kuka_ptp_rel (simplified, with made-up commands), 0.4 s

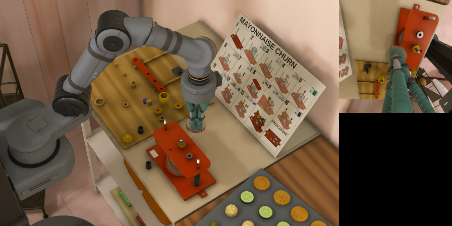R joints -9 42 23 94 -21 75 -18, 524 -179 996, 1 0 -100, -60 -80 -1, 7. Torso joints 734. Base. Camera -110 -977 2265, 35 53 -77, 83 -55 0

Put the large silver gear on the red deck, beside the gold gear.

PTP_REL {A1 2.80, A2 7.96, A3 -3.20, A4 3.61, A5 -0.11, A6 -0.53, A7 -11.02}
GRIP(0.0)
